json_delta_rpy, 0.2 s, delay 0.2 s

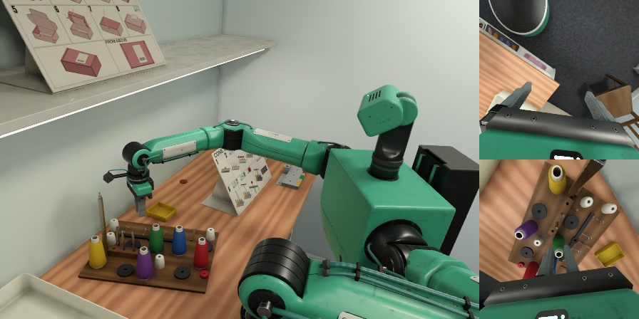R 734 -210 194, 0 -1 -100, 51 -86 0, 21. L 433 489 385, 0 0 -100, 0 100 0, 110. Base. Camera 515 779 881, -9 -90 -43, -99 6 8

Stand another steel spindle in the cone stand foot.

{"right": {"position": {"x": 3.7, "y": 2.4, "z": -14.6}}}
